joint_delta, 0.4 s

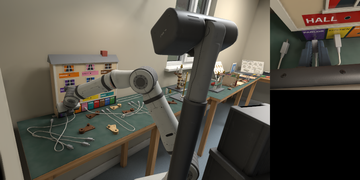R joints -53 27 90 -39 31 57, 528 514 798, 60 28 -75, 42 -91 0, 11. Torso joints 194. Base. Camera -331 391 1246, 89 -32 -32, -31 -95 9

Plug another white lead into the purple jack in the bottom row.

R507520467519507475489 B500500500
